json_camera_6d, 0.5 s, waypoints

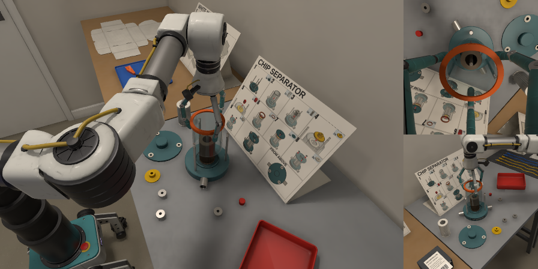R 18 -22 748, 1 70 72, -37 -66 65, 90, tips 0 -51 199, 45 26 199, -44 26 199. Base. Camera 705, -1 -70 -72
{"arm": {"position": [0.018, -0.022, 0.748], "rotation": [-0.929, 0.274, -0.250, -0.371, -0.664, 0.650], "gripper": 0.090, "thumb": [0.000, -0.051, 0.199], "index": [0.045, 0.026, 0.199], "middle": [-0.044, 0.026, 0.199]}, "base": [0.000, 0.000, 0.000]}

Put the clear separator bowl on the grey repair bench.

{"arm": {"position": [0.016, -0.080, 0.689], "rotation": [-0.928, 0.274, -0.252, -0.372, -0.663, 0.650], "gripper": 0.075, "thumb": [0.000, -0.031, 0.197], "index": [0.017, 0.010, 0.195], "middle": [-0.017, 0.010, 0.195]}, "base": [0.000, 0.000, 0.000]}
